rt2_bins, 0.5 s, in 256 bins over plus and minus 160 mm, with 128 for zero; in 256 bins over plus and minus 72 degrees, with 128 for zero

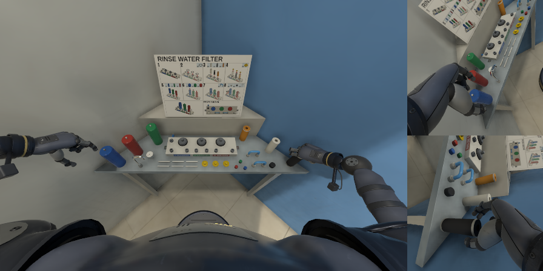R 436 -492 105, 43 -25 -87, 50 86 0, 56, tips 15 11 125, 24 82 125, 6 82 125, -10 40 66, -22 39 59. L 349 444 281, 0 0 -100, -78 62 0, 43, tips 15 -8 125, 15 -86 126, 6 -44 74, -10 -40 66, -21 -39 60. Base. Head 0 55. Camera 122 0 737, 57 0 -82, 0 -100 0

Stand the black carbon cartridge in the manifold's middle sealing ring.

0 128 128 120 128 128 128 110 128 129 128 128 127 128 128 126 128 128 128 128 128 128 128 128 128 128 128 128 128 143 128 128 128 128 128 128 128 128 128 128 128 128 128 128 128 128 128 128 128 128
